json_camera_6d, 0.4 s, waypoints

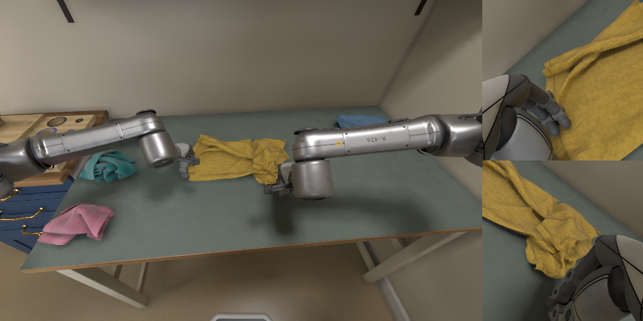R 129 97 636, 0 67 74, 1 -74 67, 0, tips 17 42 134, 25 52 135, 7 53 135, -12 55 131. L -189 33 729, 0 67 74, -1 74 -67, 44, tips 14 -21 134, 25 -81 135, 7 -81 135, -12 -81 131. Base. Head 0 46. Camera 1347, 0 -69 -72
{"right": {"position": [0.129, 0.097, 0.636], "rotation": [-1.000, -0.007, 0.000, 0.005, -0.742, 0.671], "gripper": 0.000, "thumb": [0.017, 0.042, 0.134], "index": [0.025, 0.052, 0.135], "middle": [0.007, 0.053, 0.135], "ring": [-0.012, 0.055, 0.131]}, "left": {"position": [-0.189, 0.033, 0.729], "rotation": [1.000, 0.010, -0.004, -0.010, 0.743, -0.669], "gripper": 0.044, "thumb": [0.014, -0.021, 0.134], "index": [0.025, -0.081, 0.135], "middle": [0.007, -0.081, 0.135], "ring": [-0.012, -0.081, 0.131]}, "base": [0.000, 0.000, 0.000], "head": [0.001, 0.801]}

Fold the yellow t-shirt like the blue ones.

{"right": {"position": [0.129, 0.097, 0.636], "rotation": [-1.000, -0.006, 0.001, 0.005, -0.730, 0.683], "gripper": 0.000, "thumb": [0.018, 0.045, 0.133], "index": [0.025, 0.053, 0.135], "middle": [0.007, 0.054, 0.135], "ring": [-0.012, 0.055, 0.131]}, "left": {"position": [-0.188, 0.035, 0.732], "rotation": [1.000, 0.011, -0.004, -0.010, 0.743, -0.669], "gripper": 0.039, "thumb": [0.014, -0.026, 0.134], "index": [0.024, -0.079, 0.135], "middle": [0.007, -0.079, 0.135], "ring": [-0.012, -0.077, 0.131]}, "base": [-0.001, 0.000, 0.000], "head": [0.006, 0.793]}
